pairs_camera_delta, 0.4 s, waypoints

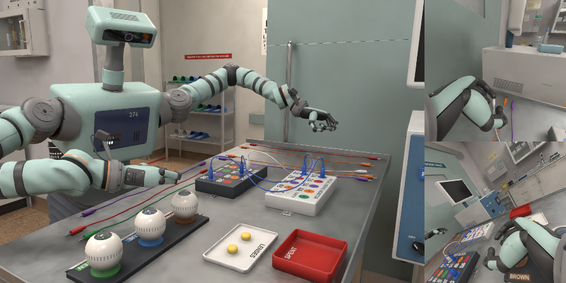R -89 69 736, 53 3 84, 83 16 -53, 10, tips 15 23 91, 15 55 91, 5 37 62. L 370 -30 1073, 12 80 -58, -99 6 -12, 11, tips 15 -23 91, 15 -56 91, 6 -37 62. Base. Camera 1194, 0 -98 -21

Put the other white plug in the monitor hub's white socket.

R: position x=-1 y=+0 z=-1 rotation rx=+0.1 ry=+0.0 rz=-0.1 grip=+1 thumb thumb_x=+0 thumb_y=+0 thumb_z=+0 index index_x=+0 index_y=+0 index_z=+0 middle middle_x=+0 middle_y=+0 middle_z=-1 | L: position x=-1 y=-1 z=-2 rotation rx=+0.1 ry=+0.0 rz=-0.1 grip=+1 thumb thumb_x=+0 thumb_y=+0 thumb_z=+0 index index_x=+0 index_y=+0 index_z=+0 middle middle_x=+0 middle_y=+1 middle_z=+0 | base forward=+6 left=+30 turn_left=-1.2
